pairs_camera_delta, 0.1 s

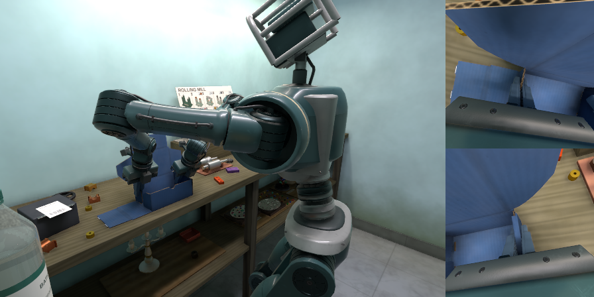R -184 134 1039, -42 68 60, 69 -19 70, 9. L -311 161 915, -26 83 49, 69 -19 70, 2. Base. Camera 449, 0 -96 -27

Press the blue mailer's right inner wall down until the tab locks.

R: position x=+0 y=+5 z=+1 rotation rx=-0.5 ry=-0.3 rz=-0.3 grip=-2 | L: position x=+0 y=+3 z=-2 rotation rx=+2.6 ry=-1.1 rz=+2.9 grip=-2 | base forward=+0 left=+0 turn_left=+0.0
